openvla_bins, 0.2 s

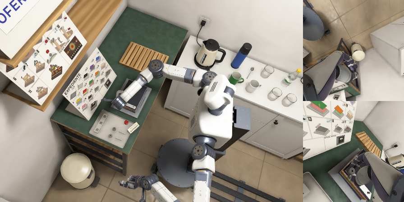R -222 -3 1796, -8 42 91, 7 -90 42, 20, tips 16 29 124, 24 64 125, 6 64 125, -10 43 56, -22 42 51. L -172 474 1481, -96 -7 28, -21 -48 -85, 10, tips 15 -34 124, 24 -59 125, 7 -60 125, -10 -40 66, -21 -39 59. Camera 1703, 10 -45 -89

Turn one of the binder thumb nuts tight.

128 128 128 136 91 55 73 128 127 128 128 130 128 128 129 128 128 128 128 128 128 128 128 128 128 128 128 128 26 128 128 128 128 128 128 128 128 128 128 128 128 128 128 128
